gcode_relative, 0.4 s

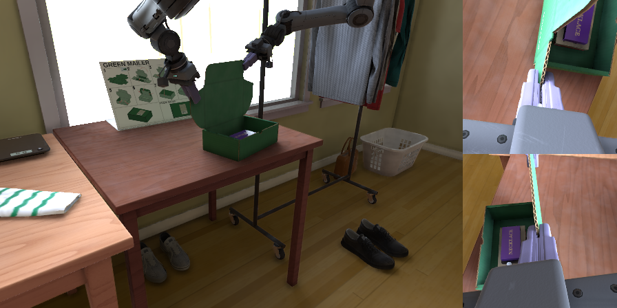R 416 -97 276, 7 87 -49, 99 0 14, 2. L 422 166 195, -3 -50 -87, -100 0 3, 6. Base. Camera -313 896 429, 57 -72 -39, -78 -62 1

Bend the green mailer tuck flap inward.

T1 G91 G1 X-23.4 Y0.6 Z-12.8 A-0.1 B-35.1 C0.0 S0.2
T2 G91 G1 X0.0 Y0.0 Z0.0 A0.0 B0.0 C0.0 S0.0
